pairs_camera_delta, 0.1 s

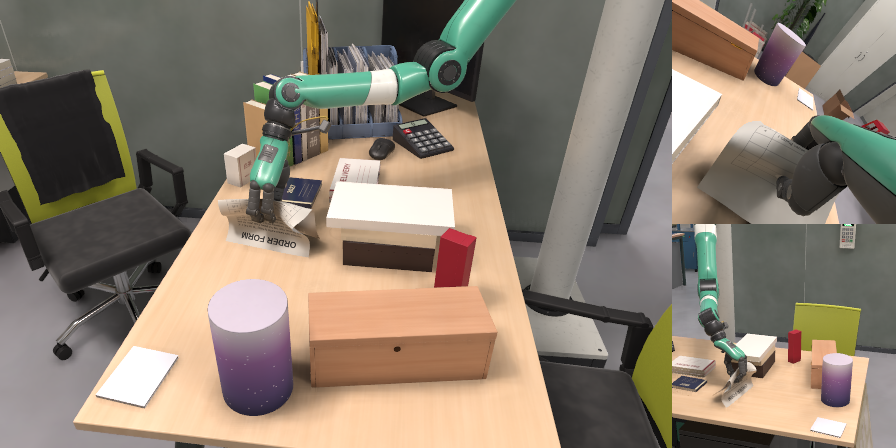R -147 -26 1202, -5 80 60, -38 54 -75, 1, tips 23 53 148, 30 72 151, 6 76 152. Camera 1452, 0 -83 -55

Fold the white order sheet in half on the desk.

position x=+0 y=-18 z=-11 rotation rx=+2.0 ry=+0.2 rz=-1.2 grip=-1 thumb thumb_x=+1 thumb_y=+8 thumb_z=-2 index index_x=+0 index_y=-6 index_z=-2 middle middle_x=+0 middle_y=-3 middle_z=-1
